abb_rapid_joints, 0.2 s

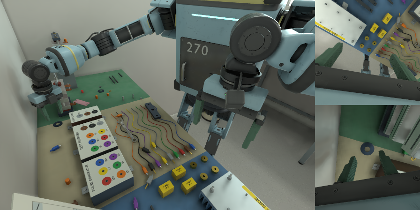R joints 67 44 -55 52 65 -83 82, 541 -481 60, -1 0 -100, -99 -17 1, 52. L joints 95 44 -78 117 -90 99 -107, 393 180 268, 0 0 -100, 0 -100 0, 110. Torso joints 505. Base. Camera 717 234 529, -66 -50 -56, -62 78 4
T_ROB_R: MoveAbsJ [66.8,43.8,-55.2,51.6,65.4,-83.3,82.3], vmax, fine, tool0;
T_ROB_R: g_MoveTo 51.6;
T_ROB_L: MoveAbsJ [94.8,43.8,-78.1,117.1,-90.1,99.0,-107.0], vmax, fine, tool0;
T_ROB_L: g_MoveTo 110.0;
Set_torso [505.4];
Set_base [0.0,0.0,0.0];

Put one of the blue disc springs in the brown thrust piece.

T_ROB_R: MoveAbsJ [66.3,43.3,-55.2,50.8,65.1,-82.4,81.8], vmax, fine, tool0;
Set_base [-0.1,-0.1,0.0];
